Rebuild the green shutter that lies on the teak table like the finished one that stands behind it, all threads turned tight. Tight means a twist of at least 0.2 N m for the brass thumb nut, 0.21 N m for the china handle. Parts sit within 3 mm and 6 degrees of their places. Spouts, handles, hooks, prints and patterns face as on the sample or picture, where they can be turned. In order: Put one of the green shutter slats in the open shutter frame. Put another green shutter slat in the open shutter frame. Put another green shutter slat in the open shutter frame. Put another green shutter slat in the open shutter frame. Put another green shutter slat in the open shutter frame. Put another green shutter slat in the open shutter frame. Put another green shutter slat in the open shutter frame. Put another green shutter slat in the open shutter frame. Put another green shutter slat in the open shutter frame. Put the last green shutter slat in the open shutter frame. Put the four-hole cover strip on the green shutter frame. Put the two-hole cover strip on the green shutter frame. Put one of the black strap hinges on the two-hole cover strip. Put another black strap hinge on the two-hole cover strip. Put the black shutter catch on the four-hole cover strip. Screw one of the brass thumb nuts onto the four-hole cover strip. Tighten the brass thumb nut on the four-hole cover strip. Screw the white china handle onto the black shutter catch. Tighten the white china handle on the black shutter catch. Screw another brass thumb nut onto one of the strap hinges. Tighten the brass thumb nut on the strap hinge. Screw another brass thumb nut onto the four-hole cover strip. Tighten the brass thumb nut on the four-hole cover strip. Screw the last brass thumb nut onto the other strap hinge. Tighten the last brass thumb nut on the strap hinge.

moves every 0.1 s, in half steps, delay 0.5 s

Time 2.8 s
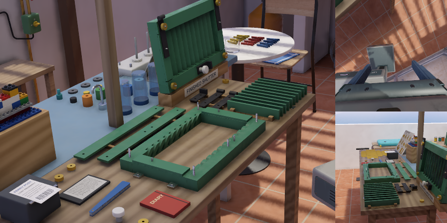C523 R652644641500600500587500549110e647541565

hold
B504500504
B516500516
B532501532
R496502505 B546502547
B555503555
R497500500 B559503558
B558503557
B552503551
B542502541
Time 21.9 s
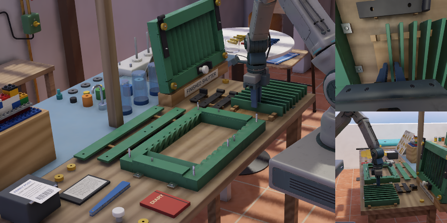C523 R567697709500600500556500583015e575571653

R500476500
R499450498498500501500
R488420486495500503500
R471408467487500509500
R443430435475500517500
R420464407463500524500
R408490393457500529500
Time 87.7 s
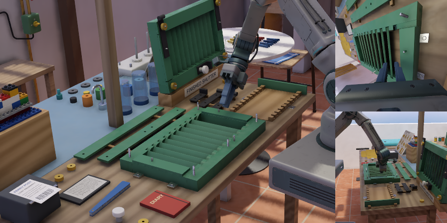C523 R538683684464576446542565563018e577574657

R596500602524500482500
R593500601526500481500
R596500602527500482500
R595500600525500483500
R594498599525500483500
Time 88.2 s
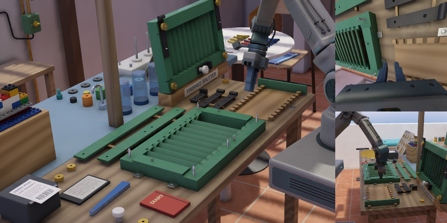C523 R562682710476590465550543575018e582575661

R585498593523500485500
R566498571518500488500e513528523
R544500548513500491500
R521500525
hold
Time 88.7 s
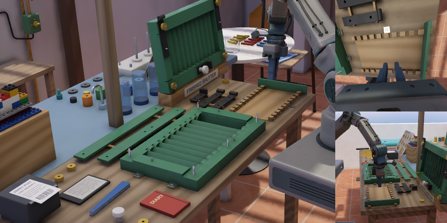C523 R587682737491599486555517582018e587581668

hold
hold
hold
hold
R495516503
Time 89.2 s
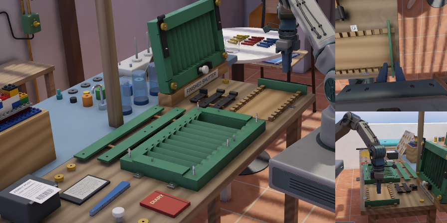C523 R602682753500600499556500583018e591587674

R488532508
R483550511
R482556512
R485550510
R492536505
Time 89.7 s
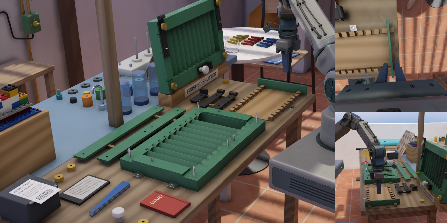C523 R602682753500600500556500583018e591587674

R497518502
R498506501
hold
R499500498500500500482
hold
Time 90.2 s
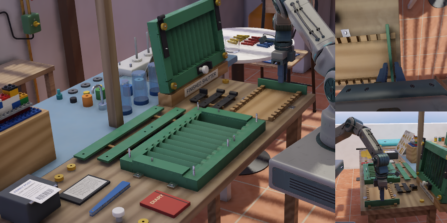C523 R598694756500600499556500583018e589595678

hold
hold
hold
hold
R500480500
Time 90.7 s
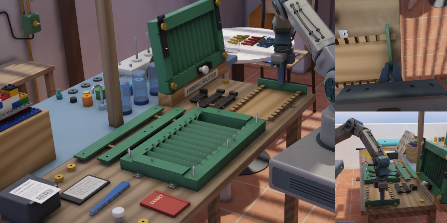C523 R598696756500600500556500583007e589596678

R500454500
R500420500
R497402495
R475414469495500503500e490448466
R448444439488500508500e478450459
R423474416483500511500e471454457
R417492406482500512500e472458458
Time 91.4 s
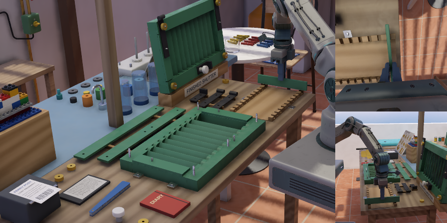C523 R598690756500600500556500583007e589594677

R415498403482500512500
R413500401482500512500
R413498401482500512500
R413498401482500512500
R415498403482498512500
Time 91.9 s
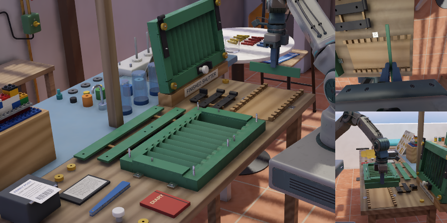C523 R586674743495600492555510583007e586581668

R415498403482498512500e480480465
R415498403482500512500e478482467
R415498403482500512500
R416504405482500512500
R420514411482500512500
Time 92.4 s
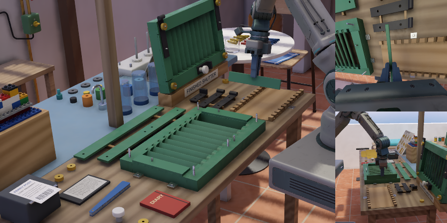C523 R564674717484596476554528580007e581571657

R443540435487500506500
R468560459493498500500
R485560477496498498500
R489544483499498498500
R493524490
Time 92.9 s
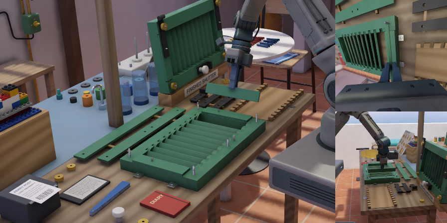C523 R542674692475589461549546574007e576567648

hold
hold
hold
R499502498499500498500
R498506497
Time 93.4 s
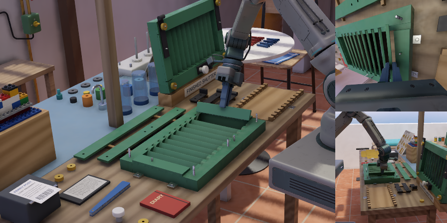C523 R535686682475586456548550572007e571571650

R495510496
R495510496
R495510496501502502500
R497508495502502503500
R499508496502502503500
R501508494502502503500
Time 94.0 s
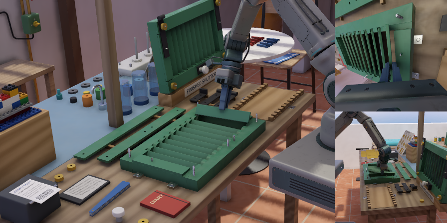C523 R535688682476587456549550572007e570572651

Re496500498
hold
hold
hold
R500500500500500500510
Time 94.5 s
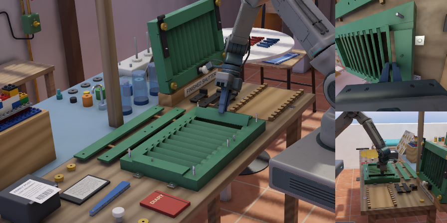C523 R534690681473587458549550572007e570573651

R500500500500500500509
hold
hold
hold
hold
R506484508
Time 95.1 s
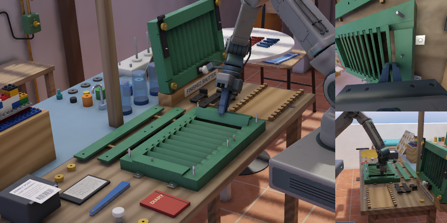C523 R534691680473587458548550572016e569572651

R507468514500498500500
R491458515505486497500
R468460509511470495540
R432474495517448493540
R405490483522432493540
R389498477523426495500
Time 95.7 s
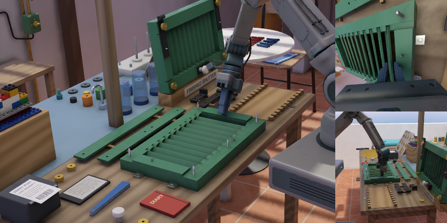C523 R534690681473587458548550572016e570572651

R386498479525424498500
R387496481526424502500e435532459
R388498483527426504500
R385498482524426508500
R384496483522426512500
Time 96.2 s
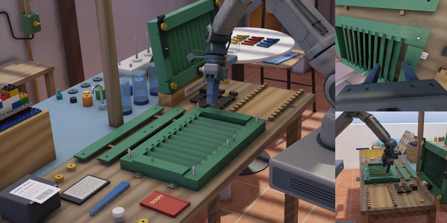C523 R523682681490592462522540589058e563572645

R386496484520430513500
R395496483519436514500
R420496488513450513500
R447496492507466510500
R474500498503484505500
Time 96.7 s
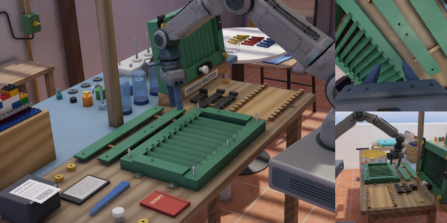C523 R493681676508598483458518589058e547581635

hold
hold
hold
hold
R500514500
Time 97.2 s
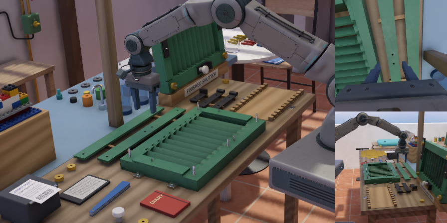C523 R470680672502600499419502558058e539588631

R500530500
R500552500
R502564499499498503500
R502566499
R502560499
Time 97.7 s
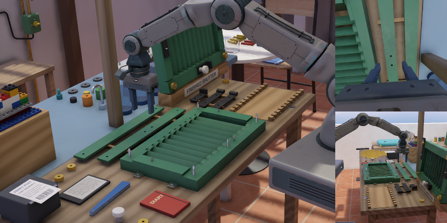C523 R468681672501600500418501557058e539588631

R500546500
R500534500
R500516500500500500500
hold
hold
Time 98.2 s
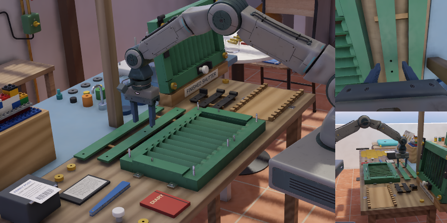C523 R469693672500600499417500556058e537593633

R500498500500500500460
R500500500500500500460e496502493
R500500500500500500460
R500500500500500500490
R500500500500500500490
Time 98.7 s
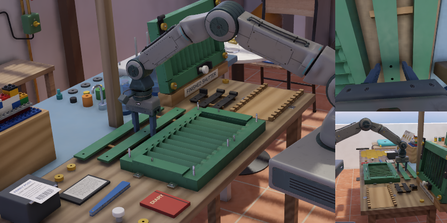C523 R469701672500600499417500556058e535598634

R500500500500500500490
hold
hold
hold
hold
R500482500
